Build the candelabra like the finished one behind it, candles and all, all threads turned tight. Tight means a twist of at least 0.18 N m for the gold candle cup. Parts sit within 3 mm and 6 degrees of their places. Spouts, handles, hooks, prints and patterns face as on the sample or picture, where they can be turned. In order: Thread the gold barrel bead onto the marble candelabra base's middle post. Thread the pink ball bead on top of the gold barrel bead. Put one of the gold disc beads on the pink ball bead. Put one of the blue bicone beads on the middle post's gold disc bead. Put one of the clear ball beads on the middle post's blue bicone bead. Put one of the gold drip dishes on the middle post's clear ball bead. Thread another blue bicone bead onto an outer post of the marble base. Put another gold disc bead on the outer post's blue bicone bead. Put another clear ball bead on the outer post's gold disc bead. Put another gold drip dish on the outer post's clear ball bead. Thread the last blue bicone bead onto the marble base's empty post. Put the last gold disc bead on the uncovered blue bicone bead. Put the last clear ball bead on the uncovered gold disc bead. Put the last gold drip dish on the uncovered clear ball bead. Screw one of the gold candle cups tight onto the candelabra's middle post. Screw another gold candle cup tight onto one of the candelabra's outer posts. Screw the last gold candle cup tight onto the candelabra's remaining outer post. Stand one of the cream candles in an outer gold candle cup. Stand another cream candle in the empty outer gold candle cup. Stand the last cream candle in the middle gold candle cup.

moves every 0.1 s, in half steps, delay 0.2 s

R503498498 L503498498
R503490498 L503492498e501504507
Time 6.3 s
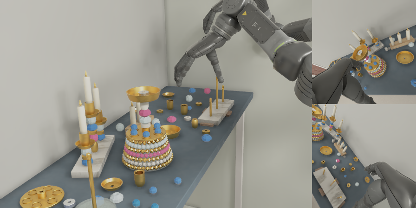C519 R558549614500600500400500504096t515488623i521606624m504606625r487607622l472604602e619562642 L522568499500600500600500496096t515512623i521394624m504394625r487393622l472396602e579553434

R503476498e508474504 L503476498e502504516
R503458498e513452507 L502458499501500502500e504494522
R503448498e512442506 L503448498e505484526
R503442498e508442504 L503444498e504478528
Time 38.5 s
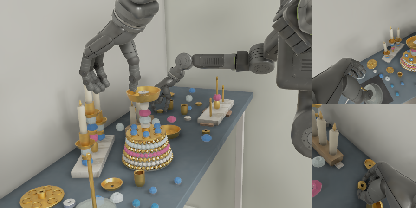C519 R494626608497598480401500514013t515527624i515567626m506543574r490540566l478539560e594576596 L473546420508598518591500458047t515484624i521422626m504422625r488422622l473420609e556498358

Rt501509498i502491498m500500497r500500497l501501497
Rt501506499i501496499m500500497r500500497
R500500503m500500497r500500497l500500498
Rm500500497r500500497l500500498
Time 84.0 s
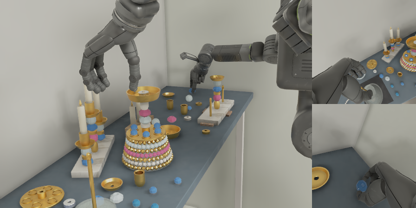C519 R534626673480598499495500600017t515524624i515567625m507544566r491540559l479540554e610569605 L473546420508598518591500458047t515484624i521422626m504422625r488422622l473420609e556498358

R501472489m500501498r499501499
R514456469500498500500
R527448446
R540448431500496500500t500513497r500501499l500501499e584470511
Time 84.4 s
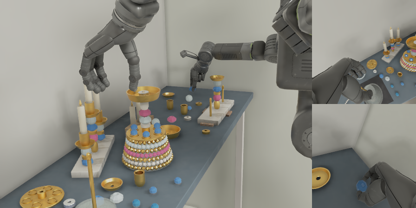C519 R535622672480598499495500600017t515524624i515567625m507544563r490541557l478541552e612568605 L473546421508598518591500458047t515484624i521422626m504422625r488422622l473420609e556498358

R548450425e589458510
R552454424498496501500
R554454426
R552454424499496498500
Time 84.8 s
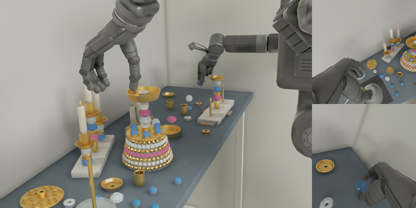C519 R543611657480598499493499600017t515524624i515567625m507545563r490542556l478542551e628563607 L474546420508598518591500458047t515484624i521422626m504422625r488422622l473420609e556498358

R550452424499496498500
R542458417
R533466409497496500500
R530478411497496500500
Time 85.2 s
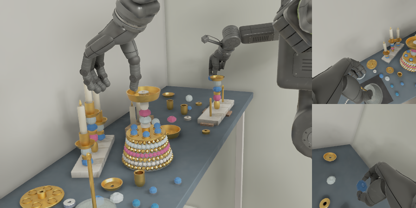C519 R554602642480598499490499600017t515524624i515567625m507545563r490542556l478542551e643548609 L474546420508598518591500458047t515484624i521422626m504422625r488422622l473420609e556498358

R532488420499494498500
R532502443
R526512465
R515512483
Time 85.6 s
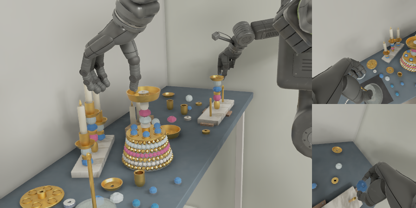C519 R561598624480598498487500599017t515524624i515567625m507544563r490542556l478542551e652541607 L474546420508598518591500458047t515484624i521422626m504422625r488422622l473420609e556498358

hold
R498502501
hold
hold
